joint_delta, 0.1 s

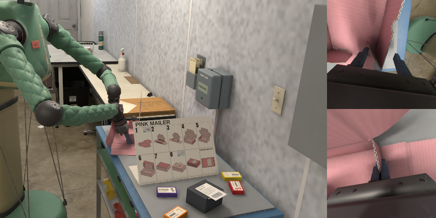R joints 54 35 -89 104 33 -68 67, 717 -50 26, 41 9 -91, 22 -98 0, 3. L joints 38 40 -69 117 49 -93 -11, 569 110 64, 0 0 -100, -98 -18 0, 70. Torso joints 856. Base. Camera 1149 -1908 893, -12 94 -33, 99 15 6

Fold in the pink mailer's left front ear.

R498499497494502505494497 L500500500500501500500499 B500500500
